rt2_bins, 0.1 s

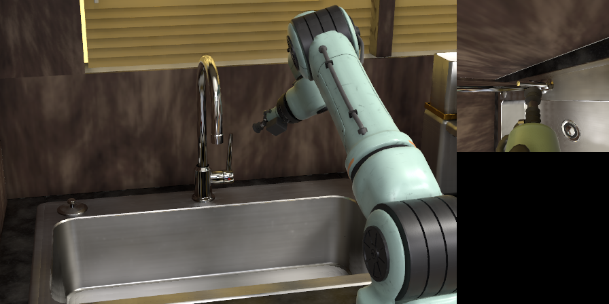R 279 -872 1053, 53 -63 -57, -79 -12 -60, 40. Camera 656 718 1595, -18 -92 -34, -98 19 -1

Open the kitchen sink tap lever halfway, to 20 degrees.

0 133 123 123 128 128 128 0
